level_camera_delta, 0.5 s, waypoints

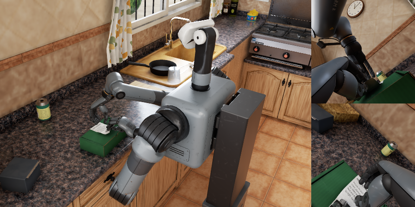R -234 855 1293, 16 98 -11, -95 18 24, 27, tips 17 25 123, 25 68 125, 6 68 125, -15 69 121. L -174 875 1272, -77 54 35, 49 84 -22, 0, tips 17 -45 122, 24 -55 124, 6 -57 124, -13 -54 120. Base. Camera 1866, 2 50 87, 100 -4 0

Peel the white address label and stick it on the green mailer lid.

R495532486500500500499t500499500i500500500m500500500r500500500 L500501500t502488495i500510496m500505498r500500500 B500500500
